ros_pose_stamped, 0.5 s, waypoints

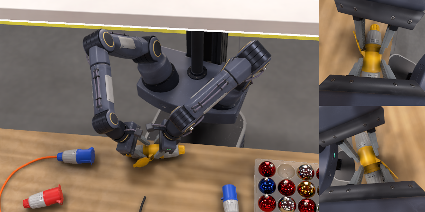R 510 -10 49, -23 47 -85, 97 16 -17, 45. L 489 33 45, 11 -42 -90, -92 -39 7, 49. Base. Camera 1333 487 1564, -54 -27 -80, -38 92 -6
right_pose: {position: {x: 0.5103, y: -0.0096, z: 0.0487}, orientation: {x: -0.639, y: -0.720, z: -0.103, w: 0.250}}
right_gripper: {position: 0.0455}
left_pose: {position: {x: 0.4886, y: 0.0325, z: 0.0454}, orientation: {x: 0.816, y: -0.533, z: 0.166, w: 0.148}}
left_gripper: {position: 0.0489}
base: {forward: 0.0000, left: 0.0000, turn_left: 0.000}

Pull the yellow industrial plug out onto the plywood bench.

right_pose: {position: {x: 0.5239, y: -0.0368, z: 0.0421}, orientation: {x: -0.642, y: -0.718, z: -0.104, w: 0.249}}
right_gripper: {position: 0.0355}
left_pose: {position: {x: 0.4815, y: 0.0487, z: 0.0380}, orientation: {x: 0.818, y: -0.532, z: 0.163, w: 0.150}}
left_gripper: {position: 0.0404}
